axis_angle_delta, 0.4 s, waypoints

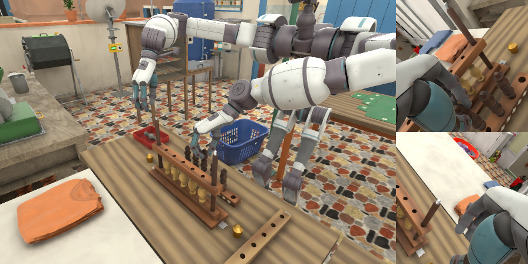R 751 -324 275, 0 0 -100, 94 35 0, 37, tips 21 29 153, 34 87 155, 9 86 154. L 701 -67 138, 11 1 -99, -85 52 -9, 10, tips 22 -42 153, 34 -72 154, 9 -74 154. Base. Camera 1247 396 623, -65 -59 -49, -67 74 0

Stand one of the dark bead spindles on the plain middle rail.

right position: 0.0 0.0 0.0; thumb: 0.0 0.0 0.0; index: 0.0 0.0 0.0; middle: 0.0 0.0 0.0
left position: 3.5 -0.3 8.7; rotation: 0.61 0.75 0.26 0.1; gripper: 0.0; thumb: 0.1 -1.1 -0.3; index: -0.1 0.6 -0.2; middle: 0.0 0.5 -0.2
base: 0.0 0.0 0.0
